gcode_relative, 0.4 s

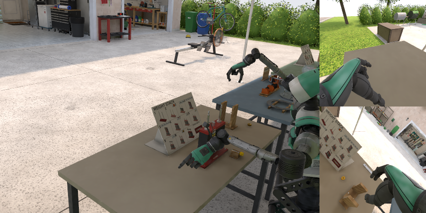R 538 -345 363, 1 -1 -100, 100 0 1, 50, tips 15 14 124, 24 79 125, 6 80 126, -10 40 66, -22 39 60. L 583 428 124, 55 -16 -82, -29 -96 -1, 72, tips 15 12 123, 15 -106 123, 6 -44 74, -10 -41 66, -21 -39 60. Base. Camera 226 1636 907, 37 -85 -37, -91 -42 5

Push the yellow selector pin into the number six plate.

T1 G91 G1 X0.0 Y0.0 Z0.0 A0.0 B0.0 C0.0 S50.0
T2 G91 G1 X0.0 Y0.0 Z0.0 A0.0 B0.0 C0.0 S71.7
M100 (base) -41.8 -75.3 0.0
